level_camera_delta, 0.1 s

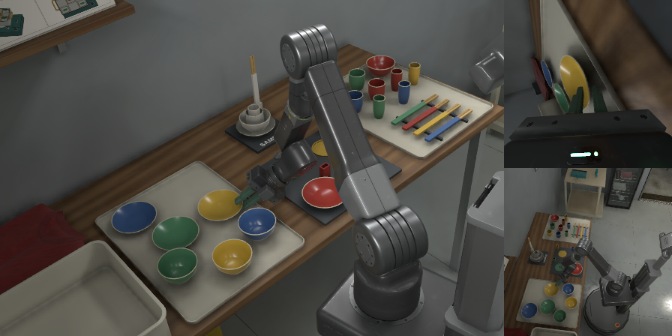R -148 1129 1226, -78 63 0, 63 78 0, 16. Base. Camera 1155, -7 63 77, 99 11 0

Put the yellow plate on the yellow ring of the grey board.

R500500500500500500484
